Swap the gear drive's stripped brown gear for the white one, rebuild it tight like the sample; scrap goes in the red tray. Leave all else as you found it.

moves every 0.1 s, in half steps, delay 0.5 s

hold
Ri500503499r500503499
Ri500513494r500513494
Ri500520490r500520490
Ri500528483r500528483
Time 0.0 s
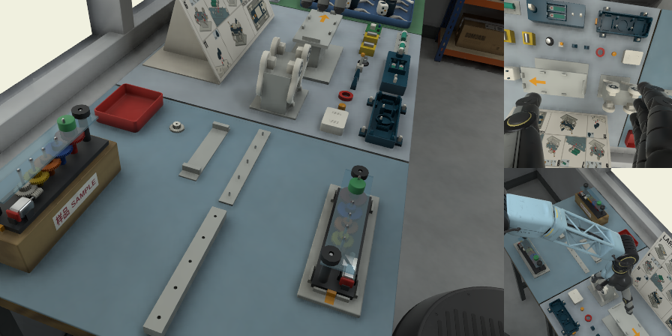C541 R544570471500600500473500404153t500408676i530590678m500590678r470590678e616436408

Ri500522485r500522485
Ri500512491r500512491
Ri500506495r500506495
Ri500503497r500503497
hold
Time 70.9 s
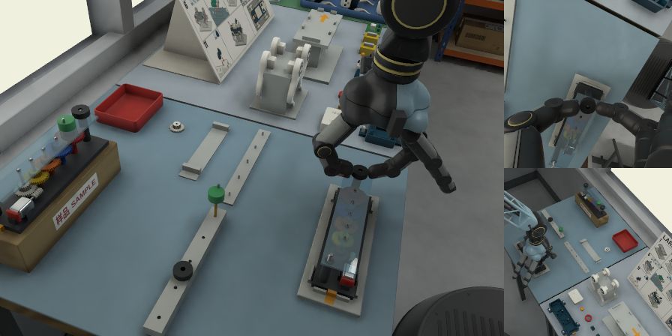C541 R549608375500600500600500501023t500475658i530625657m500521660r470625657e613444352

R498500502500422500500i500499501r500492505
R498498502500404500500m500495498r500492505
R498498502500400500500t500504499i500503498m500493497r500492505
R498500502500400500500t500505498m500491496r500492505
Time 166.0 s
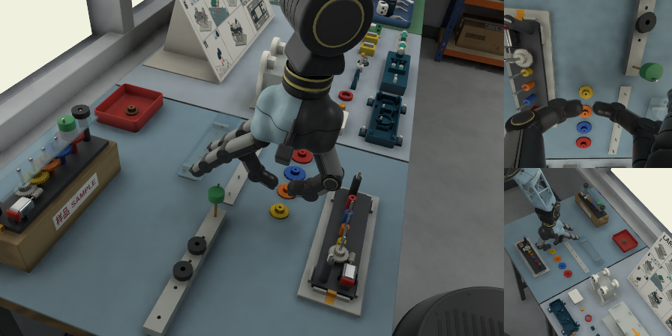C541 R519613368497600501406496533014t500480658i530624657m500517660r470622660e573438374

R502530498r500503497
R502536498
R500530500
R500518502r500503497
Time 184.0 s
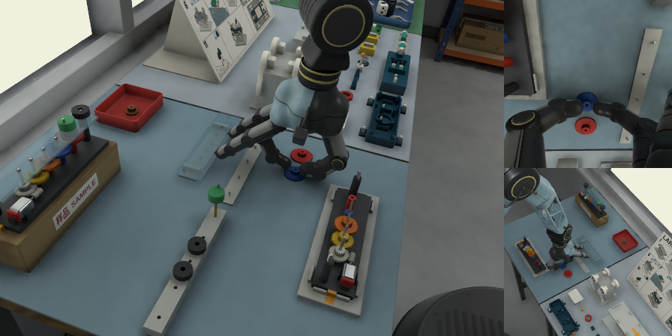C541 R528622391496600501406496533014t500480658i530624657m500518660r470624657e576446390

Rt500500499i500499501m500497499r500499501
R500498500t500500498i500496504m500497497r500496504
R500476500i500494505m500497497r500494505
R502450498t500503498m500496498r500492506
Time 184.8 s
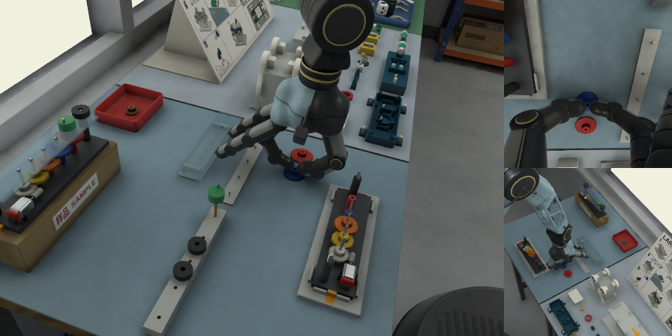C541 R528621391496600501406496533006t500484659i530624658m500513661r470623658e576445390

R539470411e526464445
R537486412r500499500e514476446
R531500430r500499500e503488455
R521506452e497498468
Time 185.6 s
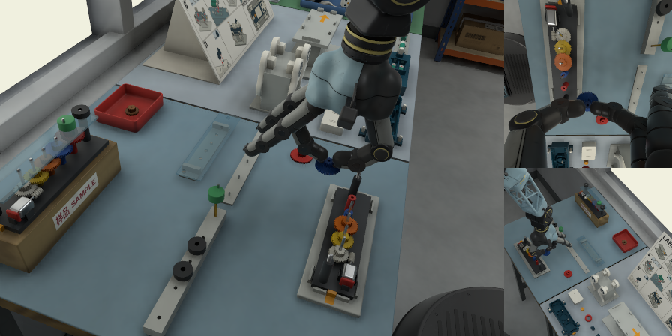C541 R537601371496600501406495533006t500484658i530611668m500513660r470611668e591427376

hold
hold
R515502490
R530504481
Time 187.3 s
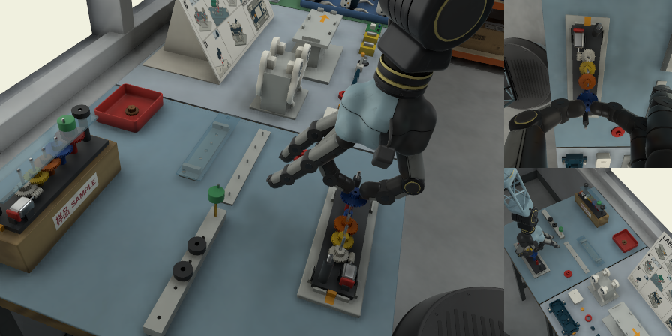C541 R544604361496600501406496533006t500484658i530611668m500513661r470610668e589427367

R500504500
R500518500
R500532500t500502499i500505496m500496498
R500526500t500501500i500502499m500499500
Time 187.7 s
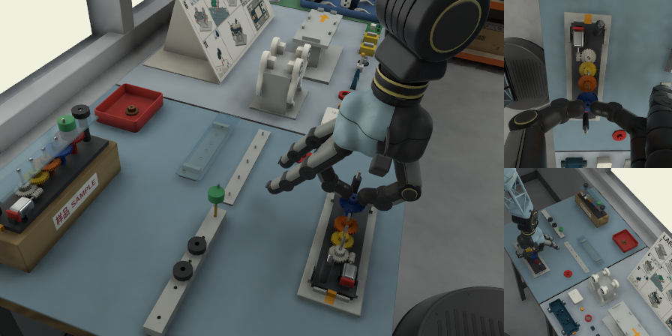C541 R544607361496600501406496533006t500484658i530611668m500513661r470610668e589430367

Rt500499500i500501500m500501500
hold
Rt500498500m500502500
Rt500496500i500506496m500504500r500506496
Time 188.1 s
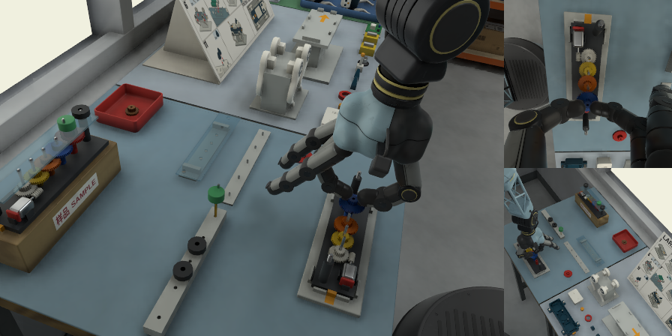C541 R544608361496600501406496533006t500484658i530611668m500513661r470610668e588431367

Rt500497500i500507494r500510493
Ri500507495r500510492
Ri500509492r500508494
Ri500508493r500506496
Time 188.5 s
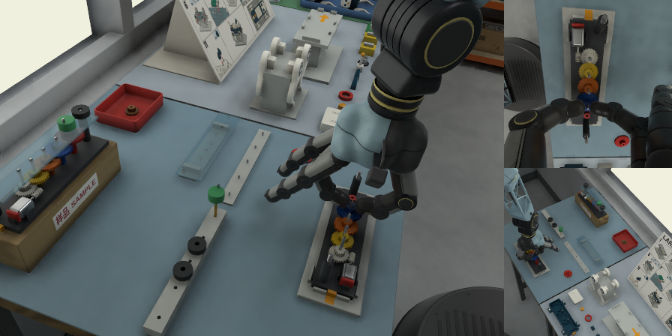C541 R544612361496600501406496533007t500483658i530611668m500514661r470610668e585433367

hold
Rr500501499
hold
Rr500502498
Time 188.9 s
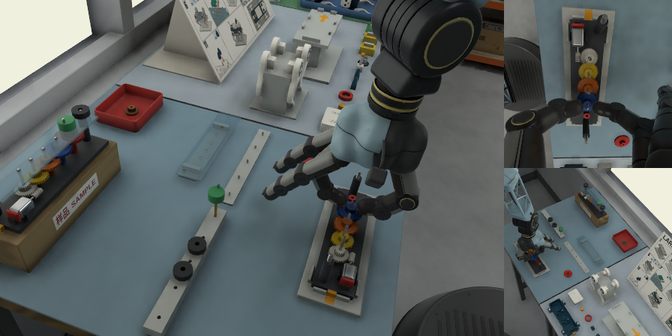C541 R544612361496600501406496533014t500480658i530616664m500517661r470618662e585433366

hold
Rr500504496
hold
R500496500
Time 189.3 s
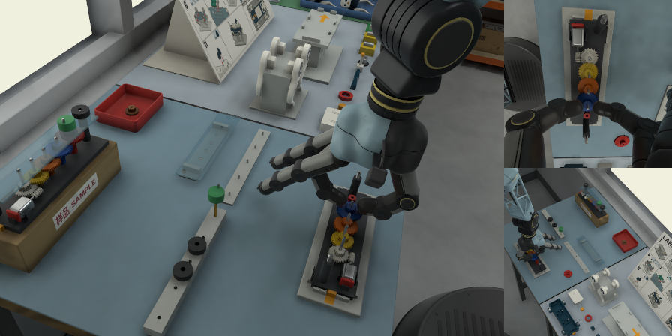C541 R544612361496600501406496533014t500480658i530624657m500517661r470623659e585433366

R500480500
R500464504
R498464516
R491476531
R480490560
R475496585
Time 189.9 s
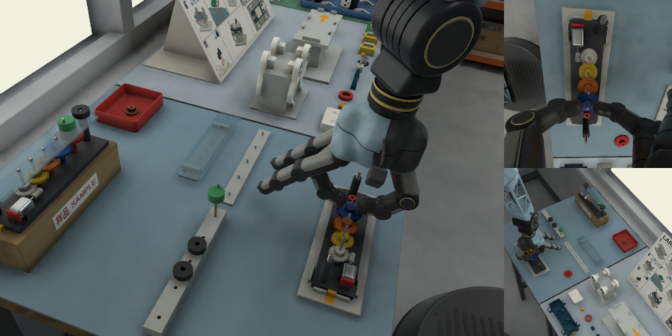C541 R544611361496600501406496533014t500480658i530624657m500517661r470622659e586433366

R472500599
R471500604
R471500602
R472500599e505518568
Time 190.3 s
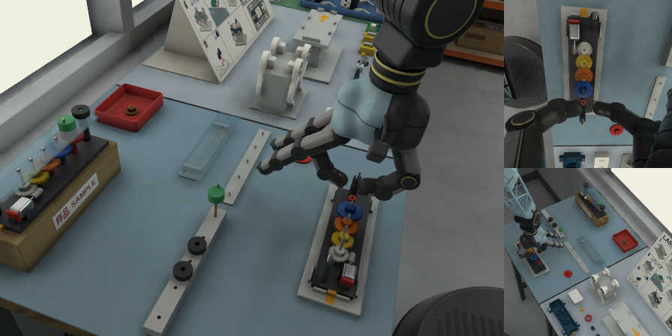C541 R543605365496600501406496533014t500480658i530624657m500517661r470622659e591429370

R477504583e504518558
R482508562e498518542
R490520535e488520521
R496534517e477522508
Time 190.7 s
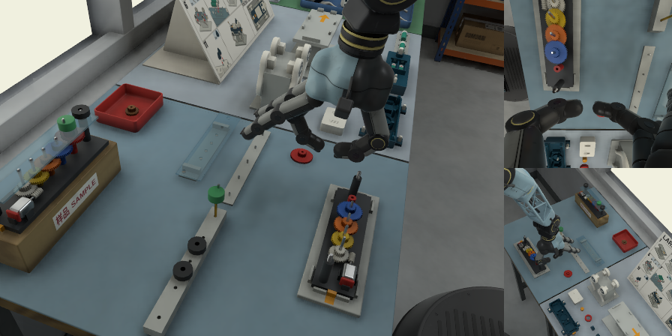C541 R537605386496600501406496533014t500480658i530624657m500517661r470622659e592432384

R498542504e470526501
R500540500e470526499
R500526498e482516498
Re494506499
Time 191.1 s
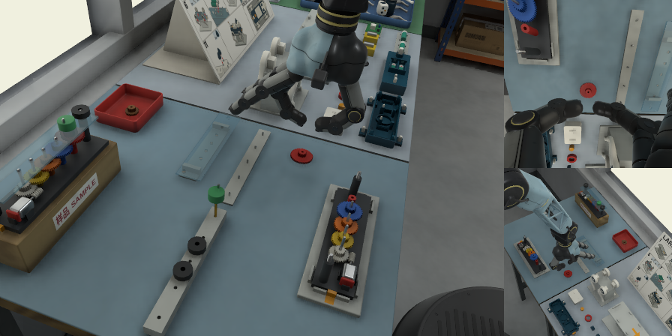C541 R532606402497600501406496533014t500480658i530624657m500517661r470622659e592436397

hold
hold
R500514500
R502530500
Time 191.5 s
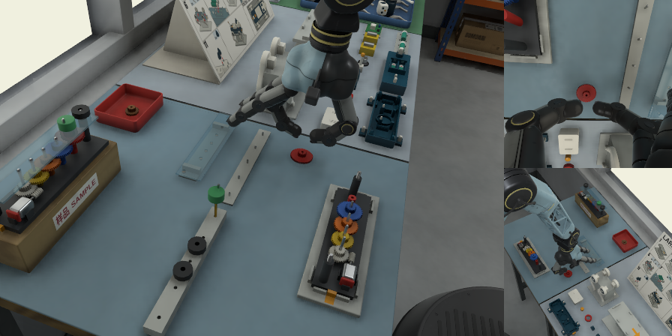C541 R532614403497600501406496533014t500480658i530624657m500517661r470622659e587441399

R500536498
R500530498
R500518500502500500500
hold
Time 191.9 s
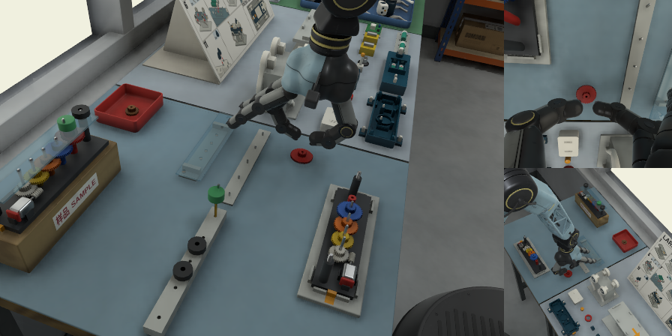C541 R532615403496600501406496533014t500480658i530624657m500517661r470622659e586442399

R500500500
Rt500502500m500498500r500503497
Rt500505500m500494500
Rt500505500
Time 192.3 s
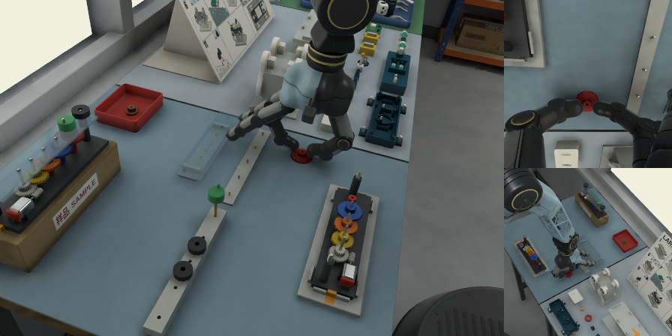C541 R532621403496600501406496533014t500480658i530624657m500517661r470622659e582446399

Rt500505500m500494500r500503497
Rt500500499m500498499
Rt500500498i500497503m500496497r500501499
R500498500i500495505r500499501
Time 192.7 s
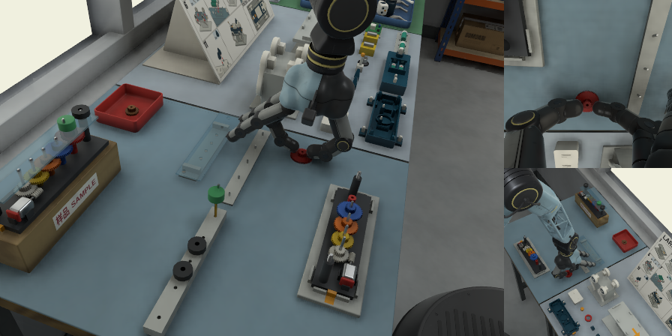C541 R532622403496600502406496533013t500481658i530624657m500517661r470622660e581446398

R500478500t500502499i500493506m500496498r500498501
R502456498t500503499i500493505m500497499r500498501
R503436490i500497503r500498501
R508430477i500495503r500494504
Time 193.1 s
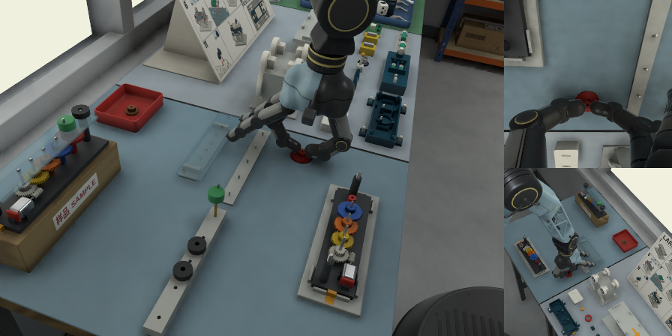C541 R532622403496600502406496533007t500483658i530624657m500513661r470621661e581446398

R511434457i500495504r500494505
R520446438
R524462421
R527476411i500499500r500500499e517472450
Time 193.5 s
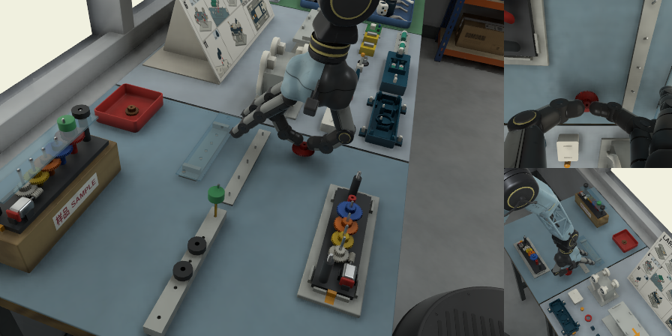C541 R532616402496600502406496533006t500483658i530616664m500512660r470617663e584443397

R525488411
R524496419
R518502438i500499500r500499501
R514508458
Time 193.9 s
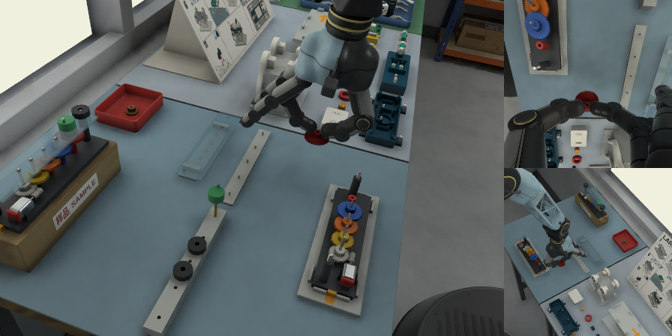C541 R535603392496600502406495533006t500483658i530612667m500512660r470612667e593433390

R506508479
hold
hold
hold
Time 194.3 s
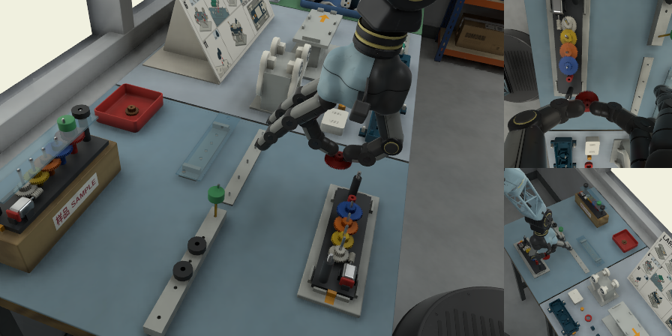C541 R540600374496600502406496533006t500483658i530611667m500512660r470612666e595428379

R513500493
R524504483
R524512483
R517522488
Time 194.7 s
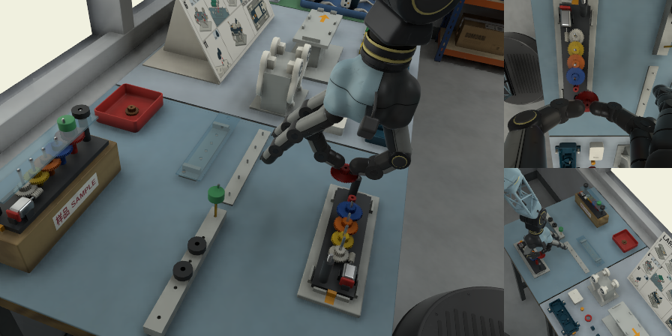C541 R542602370496600502406496533006t500483658i530609668m500512660r470611668e594428375

R508526495
R504522498
R502512500
hold
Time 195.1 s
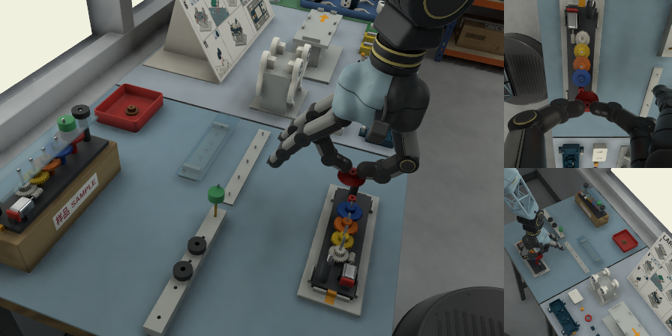C541 R545602368496600502406496533006t500483658i530609668m500512660r470610668e595427374

hold
R500500500
hold
R500504500
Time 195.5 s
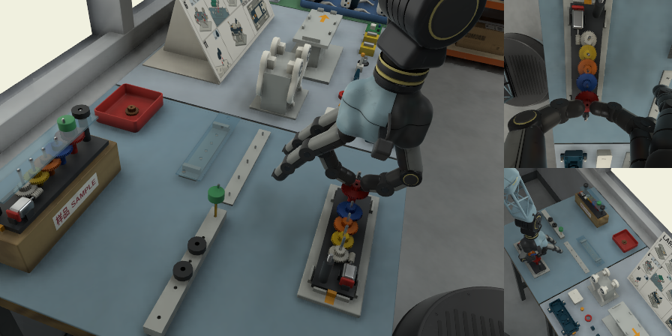C541 R546607367497600502406496533006t500483658i530609668m500512660r470610668e591430372

R500506500e501506506
R500506500e503506506
Re502502502
hold
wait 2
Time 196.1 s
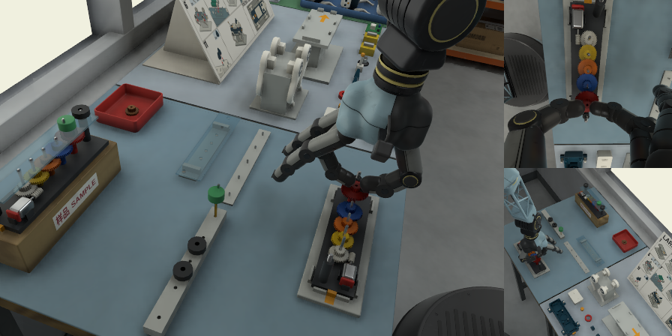C541 R546607367496600502406496533006t500483658i530609668m500512660r470610668e590430371

hold
R500504500
R500512500e502512500
R500516500e504516502
